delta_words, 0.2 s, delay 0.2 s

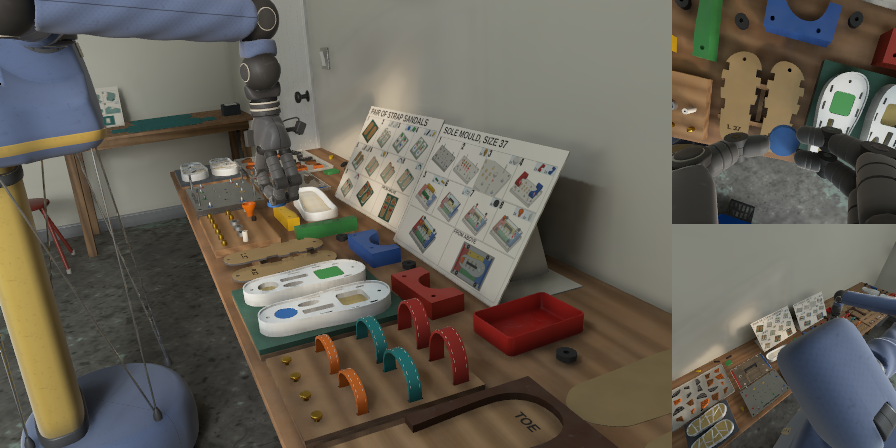R -154 323 1160, -1 100 -1, 49 0 -87, 28, tips 0 -28 159, 15 23 160, -15 23 160. Base. Camera 474, -3 32 95, 100 9 0

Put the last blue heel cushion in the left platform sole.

R up 1 near 12 tipaway 0 close 15t500510496i500492497m500492497 B500500500
